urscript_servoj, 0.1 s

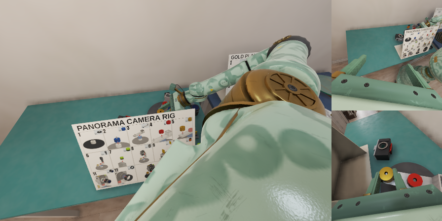R joints 104 99 -146 115 164 -11 78, 348 -379 113, 61 49 -62, 62 -78 -1, 33. L joints 69 67 -41 93 -92 98 -79, 490 311 411, 23 -72 -65, -96 -29 -2, 110. Torso joints 389. Base. Head -54 50. Camera 93 -62 621, 37 -52 -77, -81 -58 0
servoj([1.8230, 1.7278, -2.5553, 2.0094, 2.8592, -0.1939, 1.3688]) # right
rq_move(178) # right
servoj([1.2014, 1.1729, -0.7134, 1.6211, -1.6009, 1.7188, -1.3750]) # left
rq_move(0) # left
set_torso([0.389])
set_base([0.000, 0.000, 0.0000])
set_head([-0.9483, 0.8813])

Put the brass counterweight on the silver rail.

servoj([1.8269, 1.7281, -2.5610, 2.0114, 2.8601, -0.1909, 1.3650]) # right
rq_move(137) # right
servoj([1.1997, 1.1737, -0.7131, 1.6214, -1.5999, 1.7177, -1.3752]) # left
set_base([0.000, 0.000, 0.0001])
